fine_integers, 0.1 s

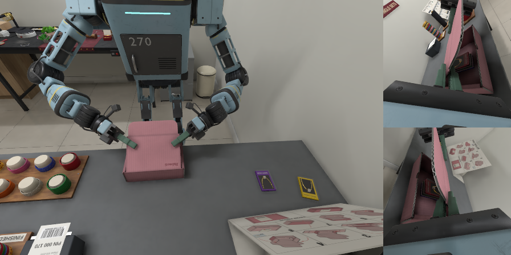R 508 -71 873, 48 82 -31, 52 2 85, 7. L 508 82 873, 48 -82 -30, -52 1 -85, 9. Base. Camera 941 86 1374, -71 9 -69, 10 99 3
50791,-7063,87293,11826,22119,18139,696,50803,8219,87294,-11940,22051,-18309,855,0,0,0

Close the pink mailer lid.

50700,-6895,87224,11813,22106,18227,24,50826,8060,87256,-11993,21994,-18395,2229,-5,2,1
